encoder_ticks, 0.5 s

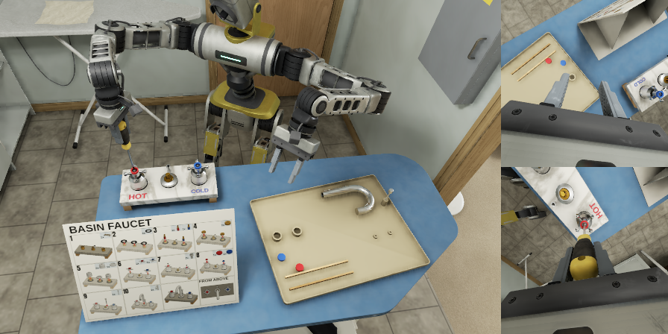R joints 111 22 -96 61 -74 102 -56, 544 -154 293, 0 0 -100, 100 9 0, 31. L joints 106 67 -82 102 -90 84 22, 498 319 297, 46 -11 -88, -24 -97 0, 50. Torso joints 432. Base. Camera 1108 427 1040, -61 -20 -76, -36 93 5
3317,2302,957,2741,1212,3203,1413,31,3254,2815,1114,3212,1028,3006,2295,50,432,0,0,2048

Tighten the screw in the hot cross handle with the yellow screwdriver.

3300,2295,989,2729,1187,3221,713,22,3254,2816,1114,3212,1029,3006,2295,50,432,0,0,2048
